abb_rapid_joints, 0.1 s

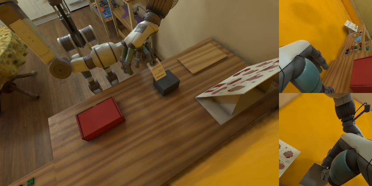R joints 35 -1 -86 88 -81 -84 91, 514 308 169, 94 3 -35, 35 2 94, 0, tips 21 48 152, 29 64 154, 6 65 154. L joints 47 61 -45 116 93 -39 -27, 604 155 307, 21 -37 -90, -44 79 -43, 49, tips 21 -23 154, 30 -92 155, 6 -93 155. Torso joints 561. Base. Camera 952 35 688, -49 18 -85, 50 86 -11
T_ROB_R: MoveAbsJ [34.6,-1.3,-86.2,87.7,-80.5,-84.0,90.8], vmax, fine, tool0;
T_ROB_R: g_MoveTo 0.0;
T_ROB_R: Set_thumb [21.3,47.7,152.3];
T_ROB_R: Set_index [29.4,63.8,154.4];
T_ROB_R: Set_middle [6.2,64.8,154.1];
T_ROB_L: MoveAbsJ [47.3,61.1,-44.8,116.1,93.0,-39.1,-27.2], vmax, fine, tool0;
T_ROB_L: g_MoveTo 49.5;
T_ROB_L: Set_thumb [21.4,-22.6,153.5];
T_ROB_L: Set_index [29.8,-92.4,154.8];
T_ROB_L: Set_middle [6.3,-92.6,154.7];
Set_torso [561.4];
Set_base [0.0,0.0,0.0];

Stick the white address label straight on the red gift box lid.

T_ROB_R: MoveAbsJ [35.0,5.9,-85.9,94.6,-79.8,-84.0,90.9], vmax, fine, tool0;
T_ROB_R: g_MoveTo 0.4;
T_ROB_R: Set_thumb [22.3,55.6,150.3];
T_ROB_R: Set_index [29.4,58.8,152.4];
T_ROB_R: Set_middle [6.5,62.1,152.6];
T_ROB_L: MoveAbsJ [47.4,58.2,-46.7,115.6,88.3,-38.2,-24.6], vmax, fine, tool0;
T_ROB_L: g_MoveTo 29.9;
T_ROB_L: Set_thumb [21.4,-33.6,153.5];
T_ROB_L: Set_index [29.8,-81.4,154.8];
T_ROB_L: Set_middle [6.3,-81.6,154.7];
Set_base [0.0,-0.1,0.0];
